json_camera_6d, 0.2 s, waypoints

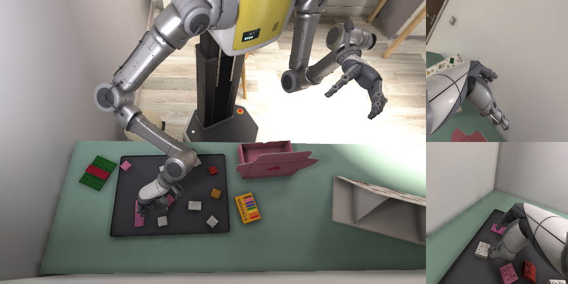R -212 256 846, 0 79 61, -99 10 -13, 31, tips 13 17 134, 16 81 135, 7 47 80, -11 44 71. L 376 -110 639, -54 81 -21, -83 -47 31, 104, tips 9 10 133, 25 -112 135, 6 -113 135, -11 -113 131. Base. Camera 943, 5 -45 -89
{"right": {"position": [-0.212, 0.256, 0.846], "rotation": [0.168, 0.606, -0.777, -0.986, 0.101, -0.134], "gripper": 0.031, "thumb": [0.013, 0.017, 0.134], "index": [0.016, 0.081, 0.135], "middle": [0.007, 0.047, 0.080], "ring": [-0.011, 0.044, 0.071]}, "left": {"position": [0.376, -0.110, 0.639], "rotation": [-0.147, -0.342, -0.928, -0.826, -0.475, 0.306], "gripper": 0.104, "thumb": [0.009, 0.010, 0.133], "index": [0.025, -0.112, 0.135], "middle": [0.006, -0.113, 0.135], "ring": [-0.011, -0.113, 0.131]}, "base": [0.000, 0.000, 0.000]}

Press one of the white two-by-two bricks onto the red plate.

{"right": {"position": [-0.189, 0.270, 0.845], "rotation": [0.172, 0.586, -0.792, -0.985, 0.127, -0.119], "gripper": 0.024, "thumb": [0.013, 0.018, 0.134], "index": [0.016, 0.082, 0.135], "middle": [0.007, 0.047, 0.081], "ring": [-0.011, 0.043, 0.071]}, "left": {"position": [0.375, -0.111, 0.639], "rotation": [-0.147, -0.344, -0.927, -0.825, -0.474, 0.307], "gripper": 0.104, "thumb": [0.009, 0.010, 0.133], "index": [0.025, -0.112, 0.135], "middle": [0.006, -0.113, 0.135], "ring": [-0.011, -0.113, 0.131]}, "base": [0.000, 0.000, 0.000]}
